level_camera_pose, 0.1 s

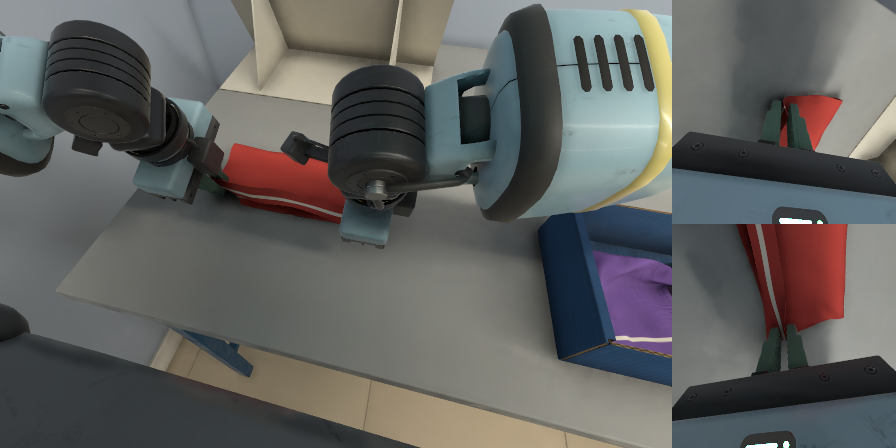R 48 341 251, 9 93 35, 22 -36 91, 10. L -176 339 311, 8 94 34, 22 -35 91, 10. Base. Head 14 55. Camera 363, 0 82 57, 100 0 0
R512585313509593535522464591010 L456585328508594534522465591010 B500500500 E500500

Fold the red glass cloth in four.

R512585312507596527522472593016 L456585327507596528522472593016
